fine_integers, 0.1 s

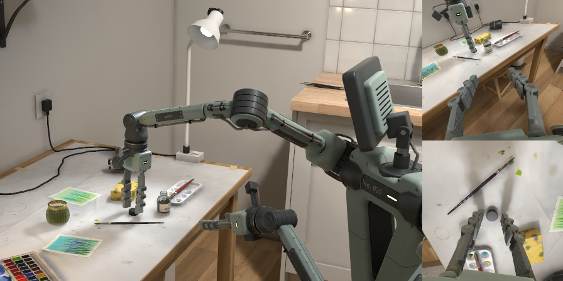R 594 -466 32, 4 -1 -100, 39 -92 3, 40. L 444 -223 61, 20 -91 -37, -98 -22 0, 70. Camera 1093 1135 752, -40 -87 -30, -91 41 3
59394,-46618,3212,30552,6289,614,4013,44404,-22343,6085,16752,-13387,11340,7027

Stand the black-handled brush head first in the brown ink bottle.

59603,-45585,5625,30527,3319,2519,4012,44372,-22311,6137,16744,-13391,11351,7026
